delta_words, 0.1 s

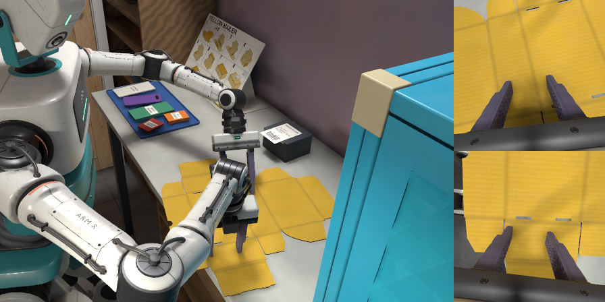R 12 763 702, -2 99 16, 98 -1 19, 59. L 54 760 919, 10 86 -50, -98 0 -19, 60. Base. Camera 780, 1 56 83, 100 -2 0

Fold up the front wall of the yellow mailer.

R left 17 up 6 away 8 tipnear 1 ccw 1 tipright 1 open 1 L left 1 down 9 away 2 tipaway 1 close 1 B500500500
